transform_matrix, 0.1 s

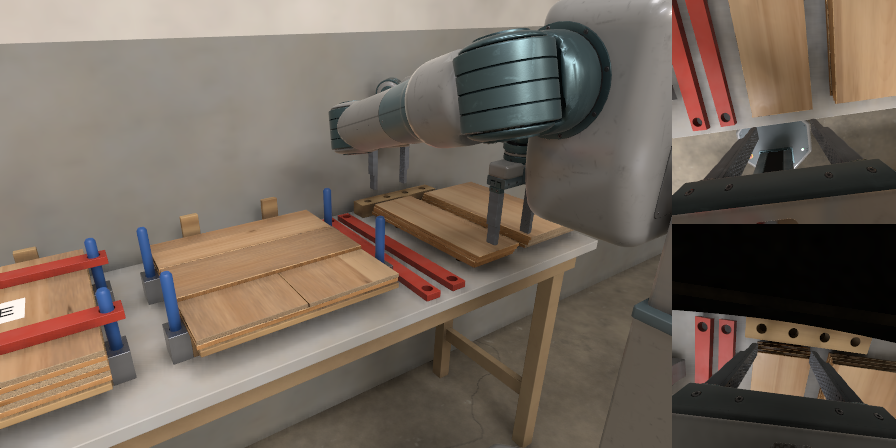R 758 -110 98, 0 0 -100, 0 -100 0, 95. L 316 -113 98, 0 0 -100, 1 -100 0, 96. Base. Camera -298 681 524, 80 -46 -39, -51 -86 -2
right matrix: 1.000 0.003 -0.004 0.758 0.003 -1.000 -0.002 -0.110 -0.004 0.002 -1.000 0.098; gripper: 0.095
left matrix: 1.000 0.010 0.002 0.316 0.010 -1.000 -0.003 -0.113 0.002 0.003 -1.000 0.098; gripper: 0.096
base: 0.000 0.000 0.000

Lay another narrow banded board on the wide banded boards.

right matrix: 1.000 0.003 -0.004 0.754 0.003 -1.000 -0.002 -0.112 -0.004 0.002 -1.000 0.070
left matrix: 1.000 0.002 0.000 0.318 0.002 -1.000 -0.002 -0.113 0.000 0.002 -1.000 0.070
